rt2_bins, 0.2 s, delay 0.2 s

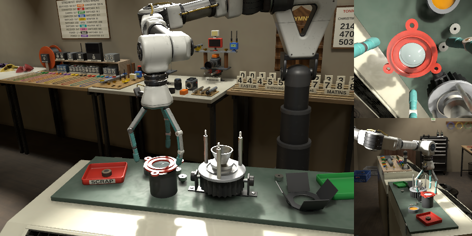R 548 -493 973, 0 0 -100, -37 93 0, 122, tips 0 -67 199, 58 33 199, -58 34 200. Base. Camera 1385 -335 1364, -94 -12 -32, -11 99 -5

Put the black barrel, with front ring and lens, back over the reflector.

0 128 128 108 128 128 128 76 128 128 128 128 128 128 128 128 128 128 128 128
